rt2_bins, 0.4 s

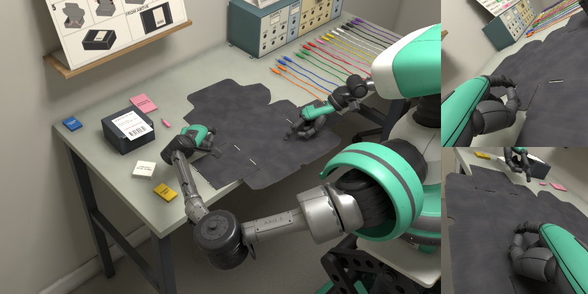R 417 -114 845, -6 28 -96, 74 65 14, 0, tips 33 78 94, 29 114 120, 5 40 64, -10 37 59, -22 37 55. L 584 162 869, 12 -34 -93, -52 78 -35, 0, tips 33 -78 95, 29 -110 122, 5 -40 64, -10 -38 59, -22 -37 55. Base. Camera -211 848 1862, 53 -50 -68, -69 -73 0

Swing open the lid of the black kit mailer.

0 128 128 128 128 128 128 255 128 128 128 128 124 128 128 128 128 128 128 128 128 128 128 76 130 126 153 147 116 255 128 128 128 128 128 128 128 128 128 128 128 128 128 128 128 128 128 128
